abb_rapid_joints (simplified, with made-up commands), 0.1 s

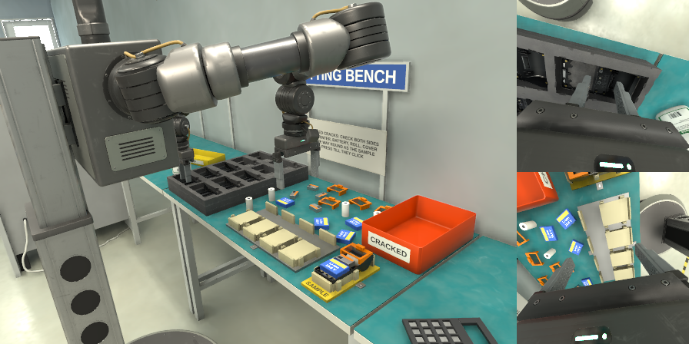R joints 102 34 -107 125 -76 2 90, 431 -221 204, 0 0 -100, -100 0 0, 110. L joints 83 62 -115 123 -64 -19 148, 361 386 63, 0 0 -100, -1 100 0, 43. Torso joints 684. Base. Camera -153 -912 553, 52 78 -34, 81 -58 -8
T_ROB_R: MoveAbsJ [101.5,34.0,-106.7,125.3,-76.2,2.0,89.9], v10, fine, tool0;
T_ROB_R: g_MoveTo 110.0;
T_ROB_L: MoveAbsJ [83.0,61.7,-114.9,122.7,-64.4,-19.1,147.7], v10, fine, tool0;
T_ROB_L: g_MoveTo 43.4;
Set_torso [684.1];
Set_base [0.0,0.0,0.0];

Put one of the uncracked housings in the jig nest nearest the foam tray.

T_ROB_L: MoveAbsJ [82.8,61.7,-114.9,122.6,-64.3,-19.2,147.6], v10, fine, tool0;
Set_base [-0.1,0.0,0.0];
